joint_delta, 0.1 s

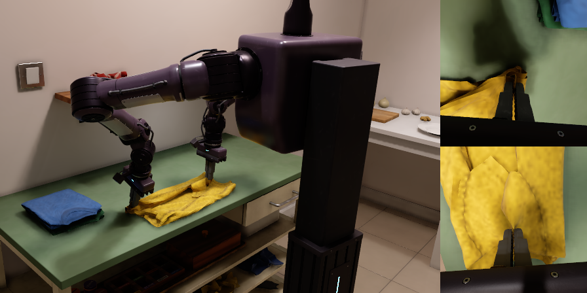R joints 85 16 -122 77 -53 3 52, 510 -78 834, 2 5 -100, 98 18 3, 2. L joints 72 54 -109 101 -42 -29 48, 482 247 823, 33 1 -94, 93 18 32, 3. Torso joints 808. Base. Camera -736 837 1492, 75 -58 -33, -60 -80 4

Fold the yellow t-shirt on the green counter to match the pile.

R498502500505501496501498 L496502497505513487495497 B500500500
